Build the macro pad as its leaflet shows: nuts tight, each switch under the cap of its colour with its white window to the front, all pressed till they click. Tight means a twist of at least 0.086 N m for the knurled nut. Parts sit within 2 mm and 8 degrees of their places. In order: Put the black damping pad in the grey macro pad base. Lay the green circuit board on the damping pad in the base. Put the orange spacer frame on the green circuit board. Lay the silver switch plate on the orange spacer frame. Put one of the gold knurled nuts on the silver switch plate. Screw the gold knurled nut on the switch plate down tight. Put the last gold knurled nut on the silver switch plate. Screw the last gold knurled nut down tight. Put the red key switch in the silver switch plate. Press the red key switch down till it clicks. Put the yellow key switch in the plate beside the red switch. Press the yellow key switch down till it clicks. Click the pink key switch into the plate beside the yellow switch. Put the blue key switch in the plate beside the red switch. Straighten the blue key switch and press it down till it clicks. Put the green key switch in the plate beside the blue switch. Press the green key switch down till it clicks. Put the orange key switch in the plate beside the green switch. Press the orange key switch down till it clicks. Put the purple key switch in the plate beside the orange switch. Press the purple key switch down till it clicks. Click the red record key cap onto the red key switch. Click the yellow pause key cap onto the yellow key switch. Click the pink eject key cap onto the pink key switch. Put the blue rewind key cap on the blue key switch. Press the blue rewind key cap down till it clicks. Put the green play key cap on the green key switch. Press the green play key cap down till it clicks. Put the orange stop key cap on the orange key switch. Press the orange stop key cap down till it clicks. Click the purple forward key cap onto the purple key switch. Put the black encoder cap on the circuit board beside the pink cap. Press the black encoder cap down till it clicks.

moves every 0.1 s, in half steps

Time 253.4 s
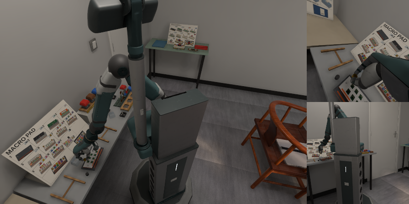C541 R402713371504599486401501483003t515533624i516559626m507545563e465582402

R500556500
R502552501
R502544501
R502526501
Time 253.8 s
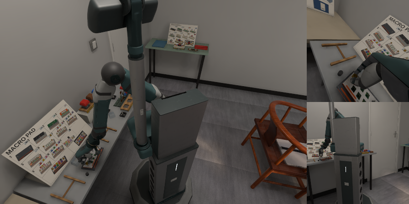C541 R402723371504599486401501483003t515533624i516559626m507545563e457589399

R500510500
hold
hold
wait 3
R500506500502498501500
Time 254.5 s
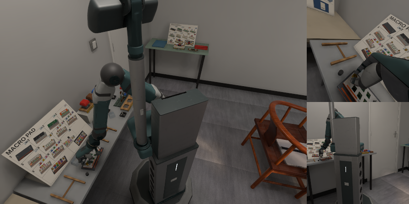C541 R402724371504599486401501483003t515533624i516559626m507545563e457590398

R499512502
R499514502
R500512500
hold
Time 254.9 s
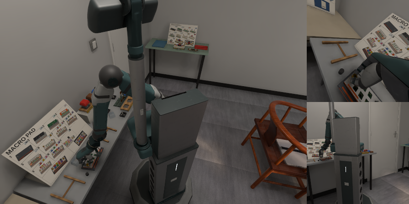C541 R401727371503599487402501482004t515533624i516559626m507545563e455592398

hold
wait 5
R505500509500502500500t500504499i501496499
R512500520500504500500t499500500i500499500
R519500521t500497500i500502500
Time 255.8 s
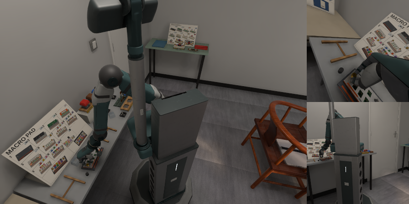C541 R402727373503599486401500483003t515534624i516561626m507545563e455591398

R524502518t500494500i499503499
R525502508t501490500i500508499m500500502
R523502501t500493500i500507498m500497504
R518500497500498500500i500507499m500499507
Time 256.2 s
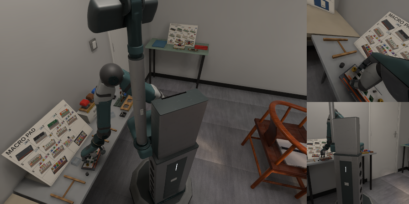C541 R406727375503599486401501484016t515526624i515569625m507544565e455590399

R517500496
R516500493500498500500m499500506
R515500489500496500500i501497500m499500505
R510500485i502495500
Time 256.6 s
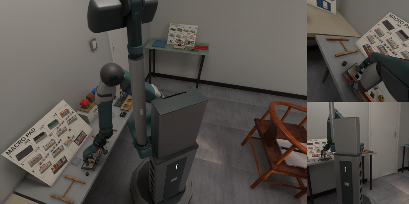C541 R409727375503599486401501483019t515524624i514575625m506543571e456590398

R507500480500494500500i502495500
R504500477i502494500
R502500476500494500500i502493500
R496500476
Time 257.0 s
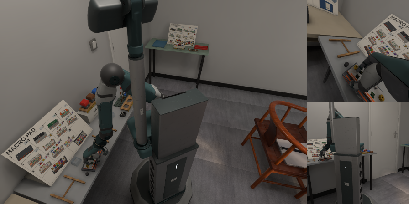C541 R410727373503599486402501481018t515524624i514572625m506543573e457590397

R494500476i503494500
R490500481
R489500485
R485500490i501501500
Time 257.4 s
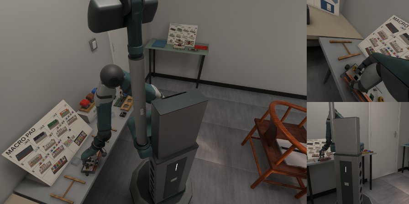C541 R408727371504599486402501479014t515524624i516564625m506543574e456591396

R485500493500500500500i500504501
R484500497i500507501
R486500501500502500500i500509502
R489500507500502500500i500508501
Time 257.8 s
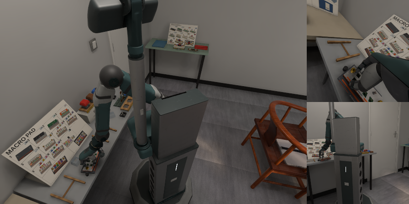C541 R405727370504599487402501480015t515524624i516566625m506543574e455591397

R494500513500504500500i499503500
R500500516i499500500
R503500515500502500500
R505498512500502500500i499499500
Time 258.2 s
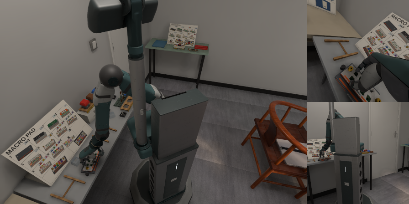C541 R405727373503599487402501482017t515524624i516570625m506543574e455591398

R509498511
R514500509
R515500507
R514500502
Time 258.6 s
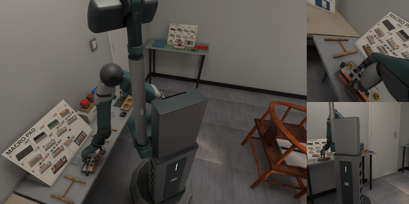C541 R407727375503599487401501483017t515524624i515570625m506543574e456590399

R515500497500498500500
R514500493
R511500491500498500500
R507500488500496500500
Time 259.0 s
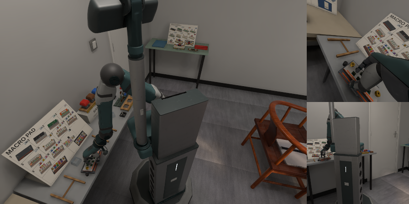C541 R410727374503599486402501482017t515524624i515570625m506543574e456590398

R506500487500496500500
R502500486500496500500
R497500485
R493500486500498500500
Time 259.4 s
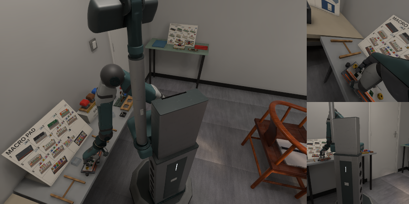C541 R410727371504599487402501479017t515524624i515570625m506543574e457590397

R491500489
R488500490
R484500492
R482500493
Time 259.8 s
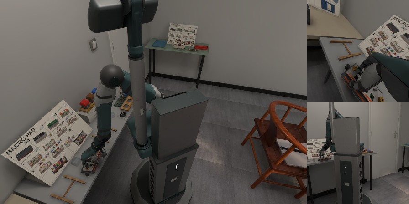C541 R408727370504599487402501479015t515524624i515566625m506543574e456591396

R483500499500502500500i500504501
R488500505
R491498511500502500500
R494498513500504500500i500499500
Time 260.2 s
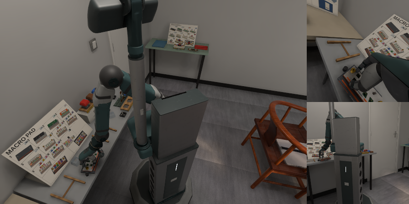C541 R405727371504599487402501480017t515524624i515570626m506543574e455591397

R496500515
R497500516499504502500
R499500517
R500500513500502500500
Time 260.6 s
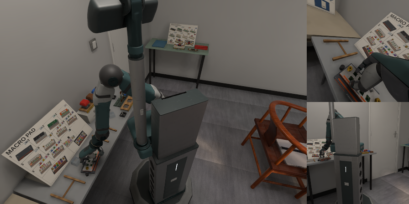C541 R404727373503599486401501483017t515524624i515569626m506543574e455591398

hold
hold
hold
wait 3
R515498497500498500500
